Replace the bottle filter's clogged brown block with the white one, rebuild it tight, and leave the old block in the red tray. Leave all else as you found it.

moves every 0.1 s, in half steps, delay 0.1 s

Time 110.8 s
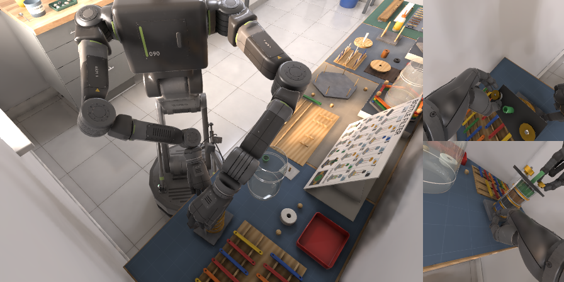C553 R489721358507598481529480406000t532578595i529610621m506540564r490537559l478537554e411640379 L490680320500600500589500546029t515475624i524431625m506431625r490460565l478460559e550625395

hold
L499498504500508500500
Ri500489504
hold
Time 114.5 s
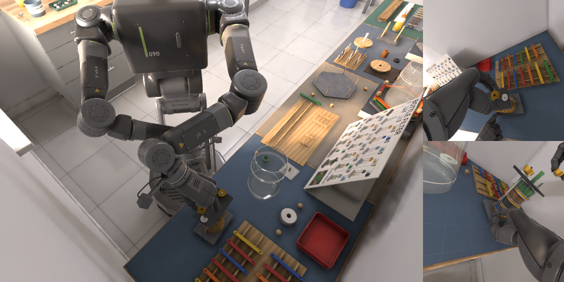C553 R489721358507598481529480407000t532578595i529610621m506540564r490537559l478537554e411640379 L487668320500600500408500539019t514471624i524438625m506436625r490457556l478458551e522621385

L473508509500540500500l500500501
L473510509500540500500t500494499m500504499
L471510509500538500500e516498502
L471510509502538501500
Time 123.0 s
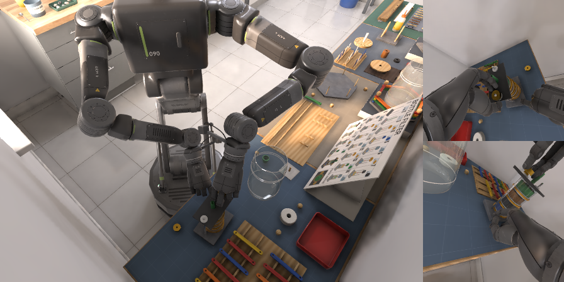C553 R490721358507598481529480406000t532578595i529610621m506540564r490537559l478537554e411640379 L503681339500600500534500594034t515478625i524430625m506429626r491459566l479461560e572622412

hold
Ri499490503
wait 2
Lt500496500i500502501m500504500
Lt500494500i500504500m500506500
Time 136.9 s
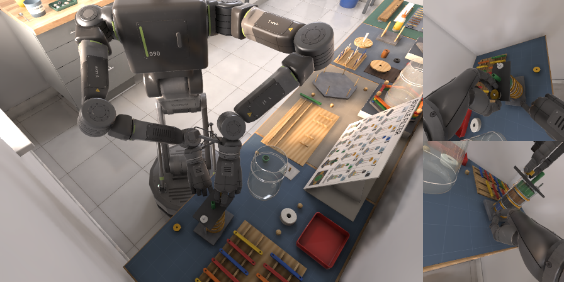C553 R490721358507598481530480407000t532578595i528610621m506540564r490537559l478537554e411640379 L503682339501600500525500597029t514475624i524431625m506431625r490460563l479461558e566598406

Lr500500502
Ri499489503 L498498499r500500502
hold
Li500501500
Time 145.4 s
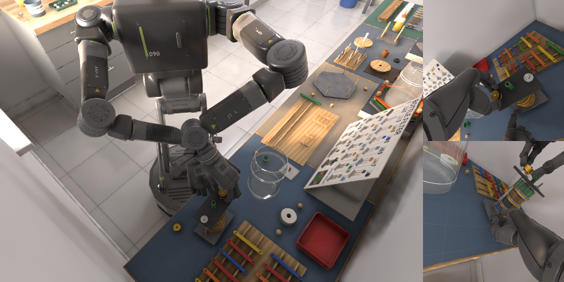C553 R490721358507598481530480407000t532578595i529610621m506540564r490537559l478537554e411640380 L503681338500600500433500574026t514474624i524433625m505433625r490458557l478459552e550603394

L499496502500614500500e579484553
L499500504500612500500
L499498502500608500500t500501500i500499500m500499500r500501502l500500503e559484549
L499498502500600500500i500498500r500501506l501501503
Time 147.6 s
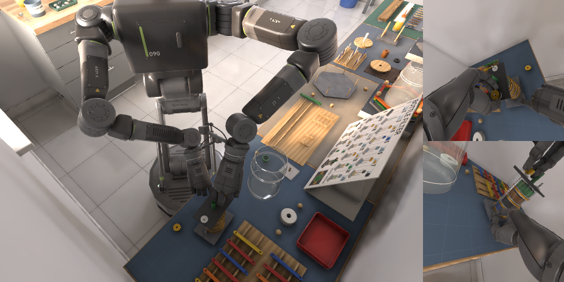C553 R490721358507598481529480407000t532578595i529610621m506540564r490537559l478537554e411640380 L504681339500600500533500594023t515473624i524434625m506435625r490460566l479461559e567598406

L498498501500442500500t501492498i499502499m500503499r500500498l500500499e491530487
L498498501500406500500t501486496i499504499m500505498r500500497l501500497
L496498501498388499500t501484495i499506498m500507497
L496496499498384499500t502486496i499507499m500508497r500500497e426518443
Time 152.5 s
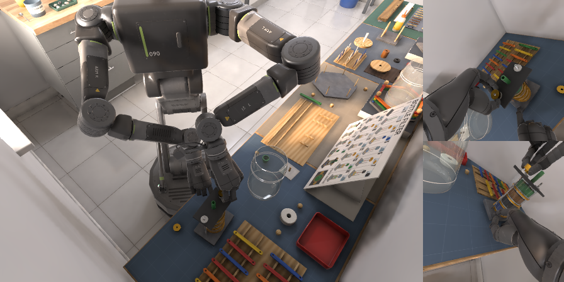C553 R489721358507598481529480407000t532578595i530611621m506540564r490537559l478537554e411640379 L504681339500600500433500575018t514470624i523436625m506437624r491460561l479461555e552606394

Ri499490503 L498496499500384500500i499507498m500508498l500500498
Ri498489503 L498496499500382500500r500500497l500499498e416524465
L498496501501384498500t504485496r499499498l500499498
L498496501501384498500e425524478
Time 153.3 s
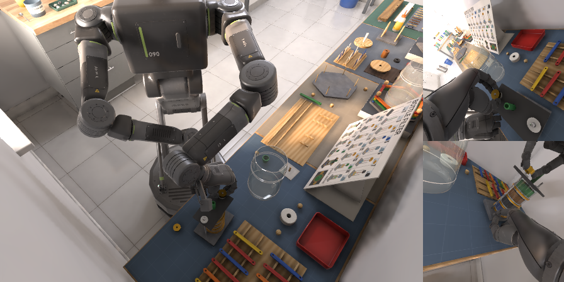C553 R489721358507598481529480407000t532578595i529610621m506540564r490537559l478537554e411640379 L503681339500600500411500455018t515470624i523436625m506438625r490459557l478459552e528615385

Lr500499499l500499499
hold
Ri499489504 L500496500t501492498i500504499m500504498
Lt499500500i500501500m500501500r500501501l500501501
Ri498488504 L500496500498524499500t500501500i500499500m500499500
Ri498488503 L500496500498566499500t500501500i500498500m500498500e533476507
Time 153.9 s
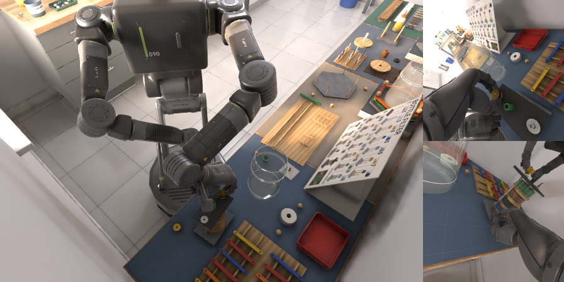C553 R489721358507598481529480407000t532578595i529611621m506540564r490537559l478537554e411640379 L503681339500600500409500459021t515472624i524435625m506437626r490459557l478459552e528614386

Ri498489503 L500498500500602500500t501502500i500497500m500498500
Ri499488503 L499498502500612500500t500502500i500497500m500498500e558460516
L499500504500614500500t500503500i500498500m500498500
L499498504500614500500t500502500i500501500
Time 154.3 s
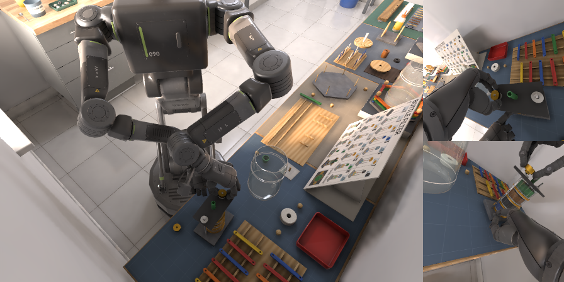C553 R490721358507598481529480407000t532578595i529610621m506540564r490537559l478537554e411640379 L503681338500600499405500532026t515474624i523432625m506434626r490459557l478459552e540607389

L499498504501614498500t500501500i500501500e577468538
L498498501501614498500i500500501m500498500r500500503l500500502
L498498501502616501500i500499500l500500503e581476551
L499498502502612501500i500498500r500499505l501501503
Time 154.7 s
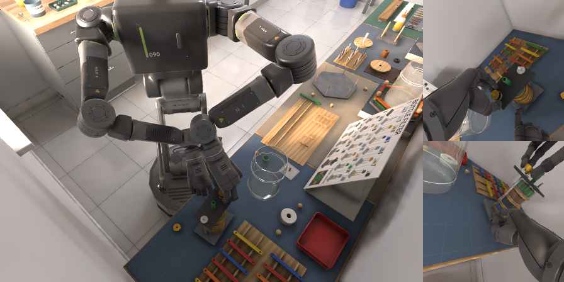C553 R490721358507598481529480407000t532578595i529610621m506540564r490537559l478537554e411640379 L503681339500600500456500590028t515475624i524432626m506432626r490459559l478459554e555602397

L499498502500610500500r500501505l501503504e567488551
L499500502500606500500l501502503
L498498499499590502500r500501503l501501503e533480532
Ri499489504 L498498499499554502500r500500502
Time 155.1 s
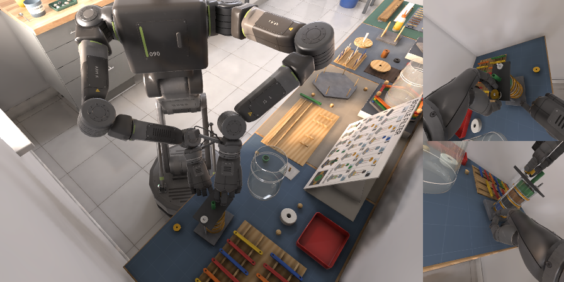C553 R490721358507598481529480407000t532578595i529610621m506540564r490537559l478537554e411640379 L503681339501600500526500597029t515475624i524431625m506431626r490460564l479461558e566599406

hold
L498498499l500500501
Ri499488504
L500498500
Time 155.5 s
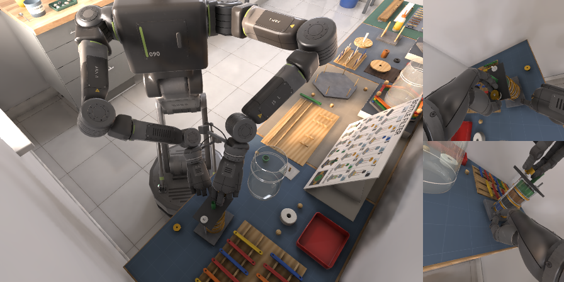C553 R490721358507598481529480407000t532578595i529610621m506540564r490537559l478537554e411640379 L503681339500600500535500594029t515475624i524431625m506431626r490460566l479461559e566598406

Lt500499500m500502500
Lt500495500i500504500m500506500
L498498499
Ri499489503 L498498499500498500500t500496500i500504500
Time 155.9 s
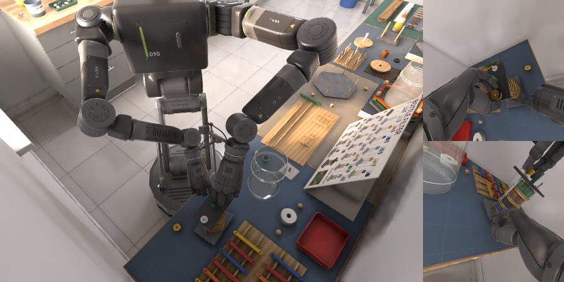C553 R490721358507598481529480407000t532578595i529610622m506540564r490537559l478537554e411640379 L504681339500600500534500594023t515472624i524434625m506436626r490460566l479461559e567598406

L498498499500496500500t500499500i500499500
L498498499500468500500t500493498i500502499m500504498r500500499l500499499e501526496
L498498499500426500500t501487496i499504499m500506497r500500497l501499498
L498498499500394500500t501484495i499506498m500507496l501500497
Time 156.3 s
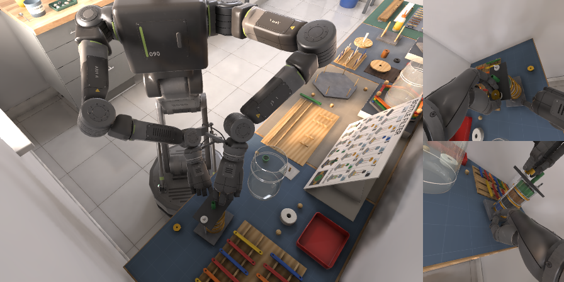C553 R490721358507598481529480407000t532578595i528610621m506540564r490537559l478537554e411640379 L504681339500600501512499599019t514471624i523435625m506438625r490460565l479461558e566602405

L496496499498384499500t502484495i499506498m499507497r500500497l501500497
L496496499499382498500t503485496r500500497e426512445
L499496498499384498500t504484496i499506499r500500497l500500498
L499496498499384498500m500507498r500500497l500500498e412510449
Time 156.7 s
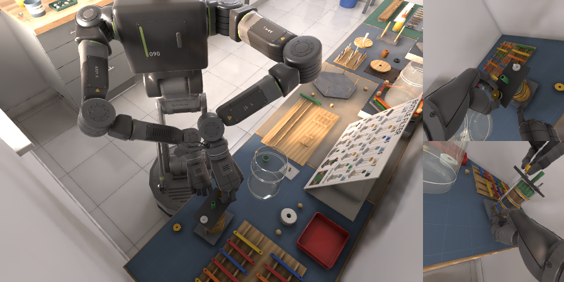C553 R489721358507598481529480407000t532578595i529610621m506540564r490537559l478537554e411640379 L504681339499600500437499578018t513471624i523437624m505439624r491460561l479461555e553606395

L498496499499384498500t504483495r500500497l500500498
Ri499488503 L498496499499384498500e413522462
L501496498500384500500r499499498l500499498
L501496498500384500500e427522478
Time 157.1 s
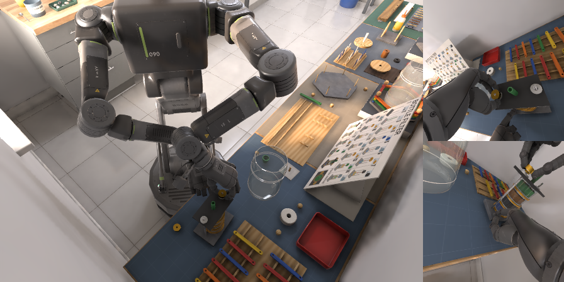C553 R489721358507598481529480407000t532578595i529611621m506540564r490537559l478537554e411640379 L503681338500600500401500510018t513471624i523437625m506438625r490460558l479460553e537610388

Ri499487504 L500496500500384500500
L500496500501414498500t505484495r500499499l500499499
Ri499487504
L502496501500490500500
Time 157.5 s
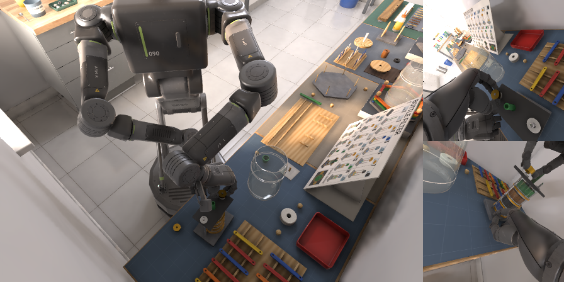C553 R489721358507598481529480407000t532578595i529611621m506540564r490537559l478537554e411640380 L503681338500600500411500455018t514470624i523436625m506438625r490459557l478459551e527615385

L502496501498498499500r500498499l500499499
Ri498486505
hold
Lt503490497i499504498m500505498
Lt501498500i500501500m500501500r500501500
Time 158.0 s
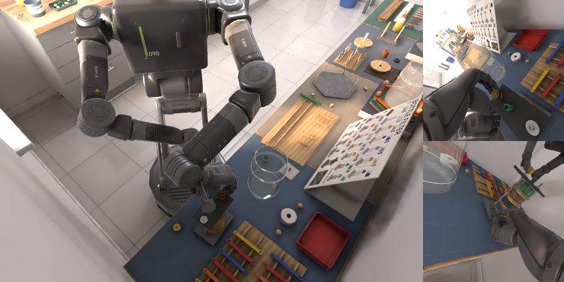C553 R490721358507598481529480407000t532578595i529610621m506540564r490537559l478537554e411640380 L503681339500600500411500454018t514470624i523436625m506438625r490457556l478458551e527615385

L500496500500514500500t500501500i500499500m500499500
Ri498487504 L501496498500554500500t500501500i500499500m500498500e524474504
L501496498500592500500t500501500i500498500m500498500
Ri498487504 L502498501500612500500t500502500i500497500m500498500
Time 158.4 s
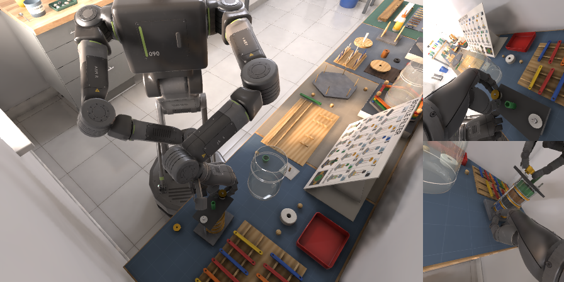C553 R490721358507598481529480407000t532578595i529610622m506540564r490537559l478537554e411640380 L504681338500600500401500485023t514473624i523435625m506435626r490458556l478458550e532611386

L499498504500614500500t500503499m500497499
L499498504500616500500i500499500e573466528
L499498504500614500500t500502500m500499500
Ri498487503 L499498502502616501500i500499500m500498500r500500503l500502504e580466542
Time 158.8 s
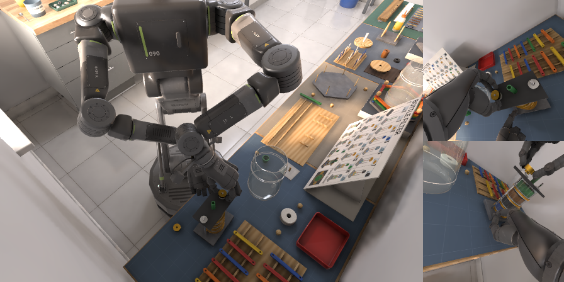C553 R490721358507598481529480407000t532578595i529610622m506540564r490537559l478537554e411639380 L504681338500600499421501561028t514475623i523432625m506433625r490458556l478458550e546604392

L499500502502614501500t501500501r500501503l500501503
L498498501500616500500r500501507l501502506
L498496501500614500500l501501502e576490556
Ri498487504 L499498502500608500500l501502503e554482546
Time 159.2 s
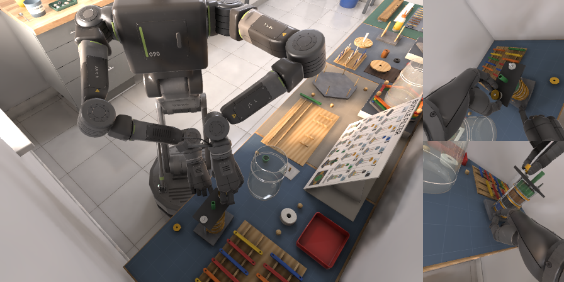C553 R490721358507598481530480407000t532578595i529610621m506540564r490537559l478537554e411640379 L504681338501600500488500599029t515476624i523431625m506431625r490459562l479460556e562601402

L499498502499598502500r500500502l501501503e532466534
L498496499499564502500r500500502
L499494498499526502500r500500502l500500502
hold
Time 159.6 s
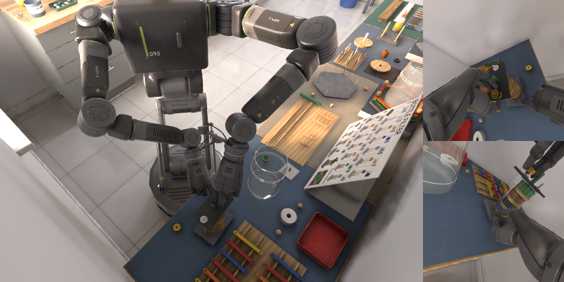C553 R490721358507598481530480407000t532578595i528610621m506540564r490537559l478537554e411640379 L504681338500600500535500594029t515476624i523431625m506431625r490459565l479461559e566596406

Lr500500501l500499501
hold
Ri499486504 Lt500495500i500504500m501504500
L498498499e504510501
L498498499500498500500t500495500i500504500m500504500e506518502
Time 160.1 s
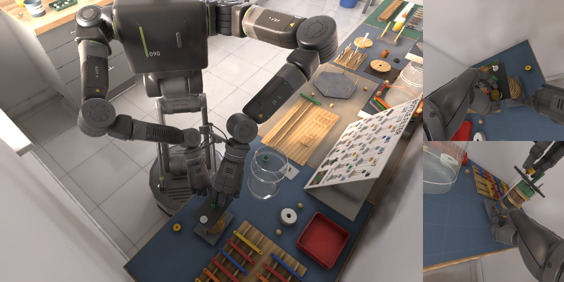C553 R490721358507598481530480407000t532578595i529610621m506540564r490537559l478537554e411640380 L504681338500600500534500594025t515473624i523433625m506433625r490459566l479461560e566597406

L498500499t500499500i500499500m499500500e506520502
L498500499500476500500t501493498i500501499m500501499r500500499l500500499e504532499
Ri498486504 L498498499500436500500t501488497i500504499m500504499r500500497l500500497
L498498499500404500500t501489497i500504499m500504499
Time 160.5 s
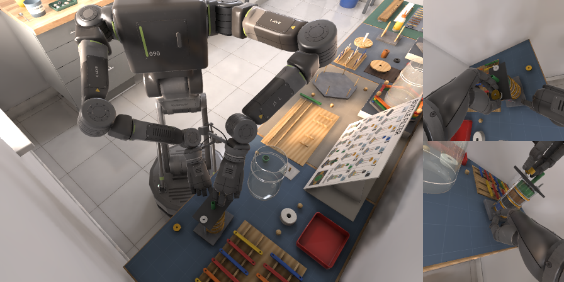C553 R490721358507598481529480407000t532578595i529610621m506540564r490537559l478537554e411640379 L504681338500600500524500597022t515472624i523435625m506435625r490459565l479461559e567602406

L495496496498388499500t502489497i499504499m500503499r500500497
L495496496499384498500t503487497i499505499m500502499r500500497l501499498
L497494497499382498500t504485496m500503499l501499498e416514442
L499496498499382498500t504484495i499505499r500500497l501499498e411508447
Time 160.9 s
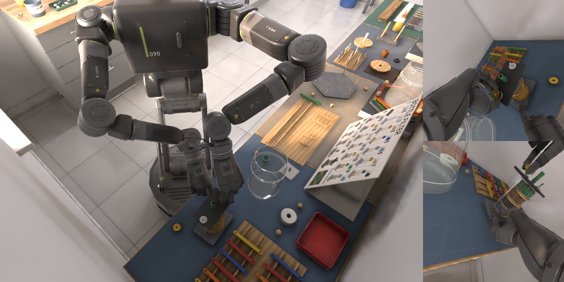C553 R490721358507598481529480407000t532578595i528610621m506540564r490537559l478537554e411640379 L504681338499600501443499582019t513471624i523436625m506438624r490459561l479460555e555607396

L499496498499382498500l500500498e409512452
L499494498499382498500r499500497l500500498
L501496498499382498500t505485495m500503498l500500498e416528467
Ri499486504 L501496498498382499500r500499498l500499498e422514475
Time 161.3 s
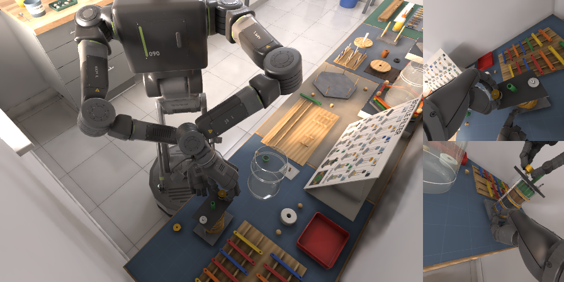C553 R490721358507598481529480407000t532578595i529610621m506540564r490537559l478537554e411640379 L503681338500600500403500526018t513470624i523436625m506437624r490459559l479460553e538611388

L501494498498384499500i499506498r500499498
L501494498500402500500
L502496501501444498500e467514493
Lt505486496m500505498r500498499l500499499
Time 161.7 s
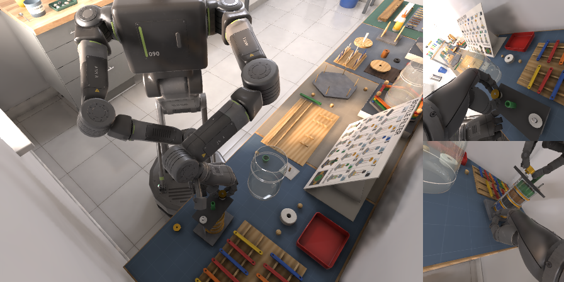C553 R489721358507598481529480407000t532578595i529610621m506540564r490537559l478537554e411640379 L503681338499600500410500457018t513469623i523435625m506436624r490459557l478459552e527615385

hold
hold
Lt503492498i500504499m500502499
Ri497486504 L502494499500508500500t500499500i500501500m500501500r500501500l500501501
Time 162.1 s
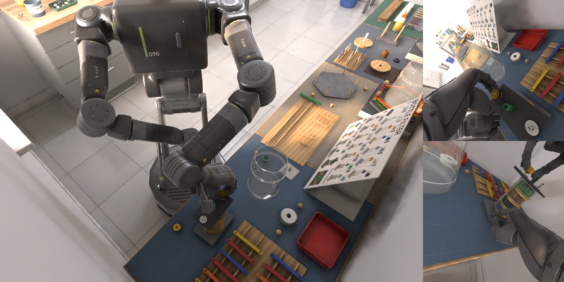C553 R490721358507598481529480407000t532578595i530610621m506540564r490537559l478537554e411640379 L503681338500600500411500454018t514470624i523435625m506437624r490457556l478458551e527614385

L502494499500546500500t500501500i500499500m500499500
L502496499498586499500t500501500i500498500m500498500e547466511
L502496501498610499500t500501500i500497500m500497500
L499496502500616500500t500501500i500498500
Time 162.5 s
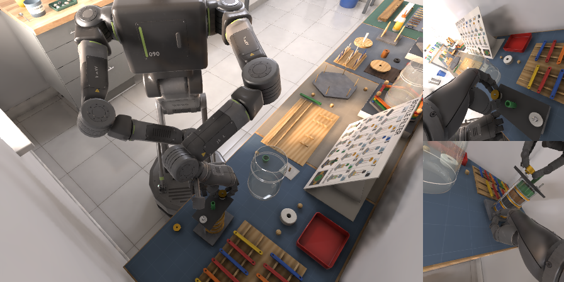C553 R490721358507598481530480407000t532578595i529610621m506540564r490537559l478537554e411640379 L504681338500600499400500491023t514472624i523434625m506435624r490458556l478459552e534609387

L499498502502616501500e573464528
L499498502500616500500t500500499
L499498502500614500500e578472540
Ri498487504 L499498502500616500500m500501500
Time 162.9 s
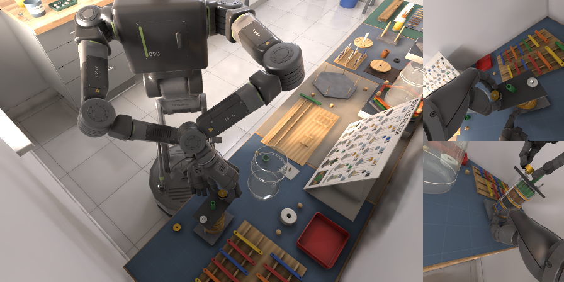C553 R490721358507598481530480407000t532578595i529610621m506540564r490537559l478537554e411640379 L504681338500600500424500565026t514474624i523432625m506433624r490458556l478459552e549603393

L499498502500616500500e581482553
L499498502500616500500t499499500
L498498501500610500500e561486550
L498500501502604501500t500501500m500498500r500501504l501501502e539472538
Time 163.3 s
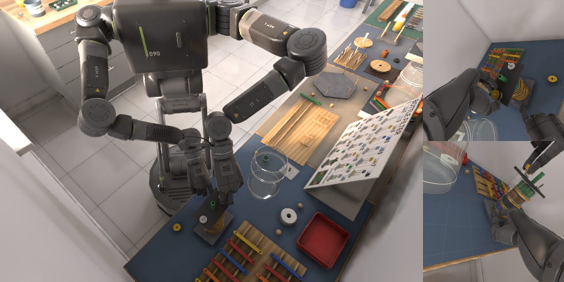C553 R490721358507598481530480407000t532578595i528610621m506540564r490537559l478537554e411640380 L504681338501600500494500600025t514473623i523432625m506434624r490458556l478459552e564600404

L499496498499572502500t501502501i500499500m500498501l501502503
Ri499487504 L499494496498534501500m500498501l501502503e502478507
Lr500500502l501502503
Lm500499500r500500502
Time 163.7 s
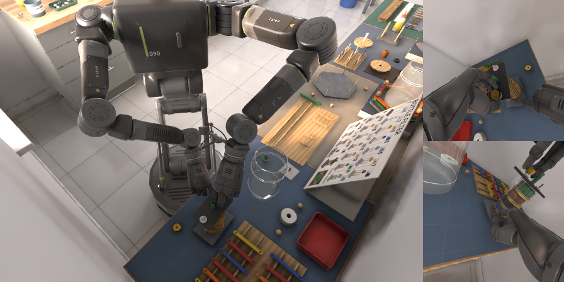C553 R490721358507598481530480407000t532578595i528610622m506540564r490537559l478537554e411640379 L504681338501600499536500593028t514475624i523432625m506432625r490459560l479461555e565596406

Lt501500500l500500502
Lr499500502l500500502
Lt501495500i500504500m500504500r500501505l500499503
Lr500501504e507510504
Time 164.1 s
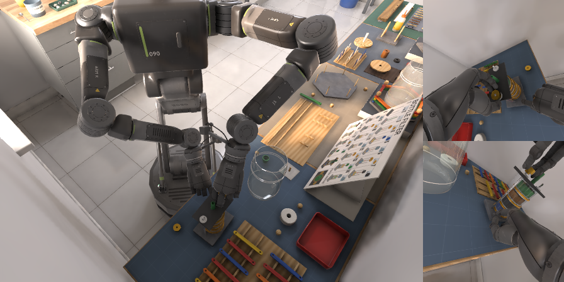C553 R490721358507598481530480407000t532578595i529610622m506540564r490537559l478537554e411640379 L504681338500600499536500593028t515475624i523431625m506431625r490459562l479461557e565596406

L498498501500498500500m500504500
Lt500499500i500499500m500499500e509518505
L496498501500478500500t500494498i500501499m500501499r500500499e510534503
L498500501502438501500t501488496i500504499m500504498r500500497l500500497
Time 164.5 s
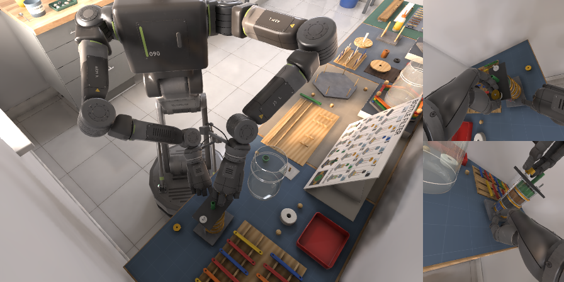C553 R490721358507598481530480407000t532578595i529610622m506540564r490537559l478537554e411640379 L504681338500600499534500594023t515473625i523434625m506434625r490460566l479461559e567600406

L498498501500400500500t502483495i499507498m500507497l501500497
L496496499498386499500m500506498r500500497
Ri499487503 L494496498498384499500i499507498r500500497l501499498e428520443
L497496497498382499500i499507498l500500498
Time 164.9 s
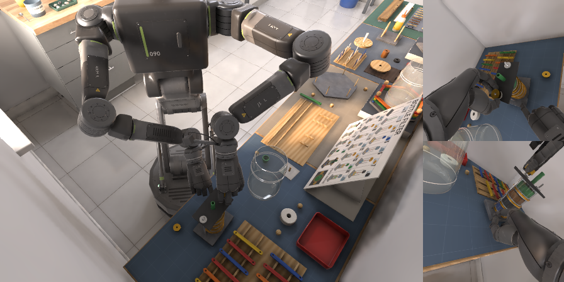C553 R490721358507598481529480407000t532578595i528610622m506540564r490537559l478537554e411640379 L504681338499600500470499595018t513470623i523436625m506437624r490460562l479461556e559606399

L499496498499382498500t504485496r500500497l500500498e413510447
L499496498499382498500r500500497l500500498e409512452
Ri499487504 L499494498499380498500l500499498
L501496498501382498500e416528467
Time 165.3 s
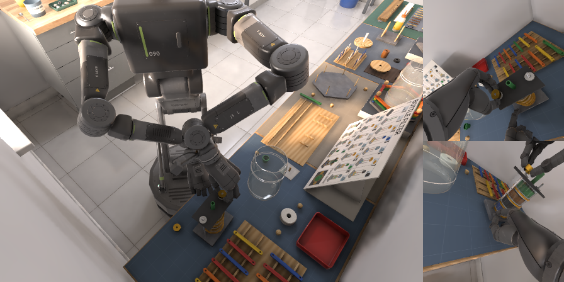C553 R489721358507598481529480407000t532578595i529610621m506540564r490537559l478537554e411640380 L503681338499600500406500535018t513470624i524436624m506438624r491460559l479460553e542610390

Ri499487504 L501496498501382498500r499499498l500499498e418516474
L500494500500382500500e427512480
L500494500498402499500
L502496501499444498500t505485496r500498499l500499499
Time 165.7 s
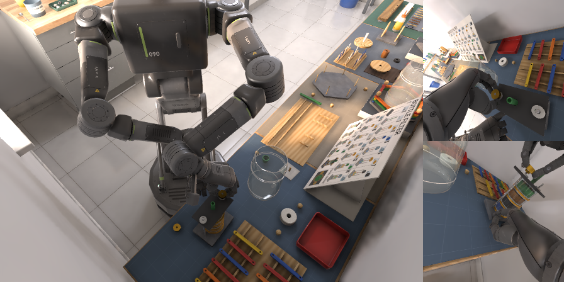C553 R489721358507598481529480407000t532578595i530610621m506540564r490537559l478537554e411640379 L503681338499600500408499460018t513469624i524436625m506437624r490459557l478459552e528613385

Ri498486504 L502496501501480498500
hold
hold
Ri497486504 L502496501498502499500t504488497i499506499m500504499
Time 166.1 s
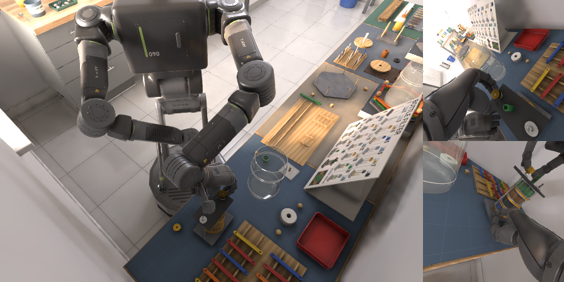C553 R490721358507598481529480407000t532578595i530610621m506540564r490537559l478537554e411640379 L503681338500600500412500452018t513469624i524436625m506437624r490458556l478458551e526614385

L502496501498510499500t502496499i500502500m500501500
L502496499498546499500t500501500i500499500m500499500
L502496499500586500500t500501500e543464510
L502496499500612500500t500502500i500498500m500498500
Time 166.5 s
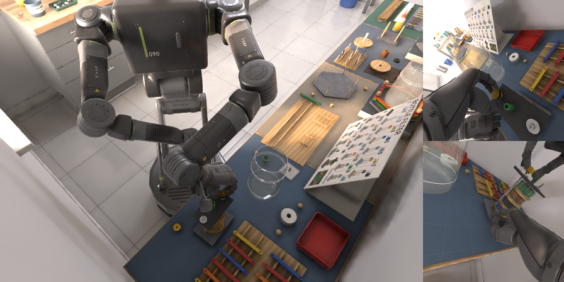C553 R490721358507598481530480407000t532578595i529610621m506540564r490537559l478537554e411640379 L503681338500600500404500470021t513471624i524434625m506436625r490458556l478458551e531612386

L500496500500620500500t500502500i500497500m500498500
Ri498486504 L499498502500618500500i500499500e575464529
L499498504500616500500
L499498504500616500500e580472541
